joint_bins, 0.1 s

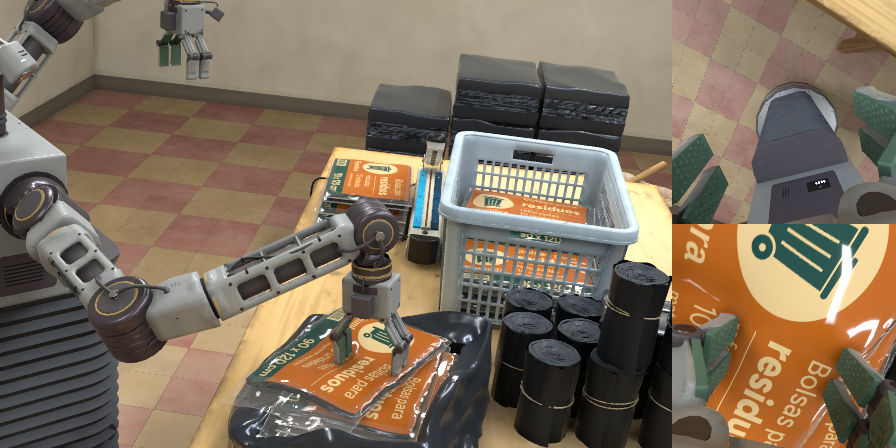R joints -46 80 73 79 74 -110 -54, 365 -798 933, 5 -8 -100, 49 -86 9, 86. L joints 138 12 -90 73 -46 111 -111, 428 -35 1224, 0 0 -100, 0 -100 0, 112. Torso joints 156. Camera -542 -1803 1713, 58 72 -38, 80 -60 8

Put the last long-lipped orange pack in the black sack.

129 129 128 124 128 130 121 193 128 128 128 128 128 128 128 255 128
